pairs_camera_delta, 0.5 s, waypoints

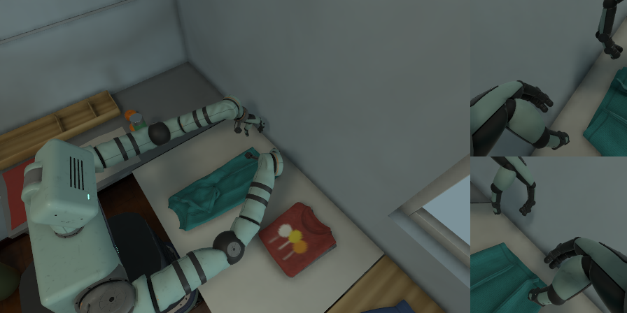R 129 19 1016, -20 37 91, 62 -66 41, 45, tips 12 10 105, 18 68 105, 4 68 105. L 81 -106 1089, 4 57 82, -92 33 -19, 45, tips 13 -10 105, 18 -68 105, 4 -68 105. Base. Camera 980, -3 -56 -83

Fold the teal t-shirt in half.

R: position x=+30 y=-7 z=-5 rotation rx=+2.6 ry=+5.3 rz=+14.2 grip=+1 thumb thumb_x=+0 thumb_y=+0 thumb_z=+0 index index_x=+0 index_y=+0 index_z=+0 middle middle_x=+0 middle_y=+0 middle_z=+0 | L: position x=+12 y=+11 z=-4 rotation rx=-3.1 ry=-4.7 rz=-8.6 grip=+1 thumb thumb_x=+0 thumb_y=+0 thumb_z=+0 index index_x=+0 index_y=+0 index_z=+0 middle middle_x=+0 middle_y=+0 middle_z=+0
